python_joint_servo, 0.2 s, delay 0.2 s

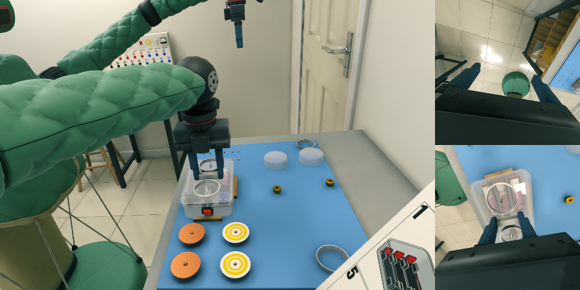R joints 117 51 -111 119 -75 82 -24, 662 -206 67, 0 0 -100, 100 -3 0, 43. L joints 127 52 -109 97 113 -98 43, 762 339 258, 0 0 -100, 0 -100 0, 110. Torso joints 451. Base. Camera 738 -693 402, -9 87 -48, 99 4 -11
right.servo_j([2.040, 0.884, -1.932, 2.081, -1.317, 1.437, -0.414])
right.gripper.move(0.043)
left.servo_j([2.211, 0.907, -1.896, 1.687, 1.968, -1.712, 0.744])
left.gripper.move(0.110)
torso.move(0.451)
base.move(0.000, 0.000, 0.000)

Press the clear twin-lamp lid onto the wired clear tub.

right.servo_j([2.033, 0.878, -1.932, 2.080, -1.322, 1.432, -0.416])
right.gripper.move(0.033)
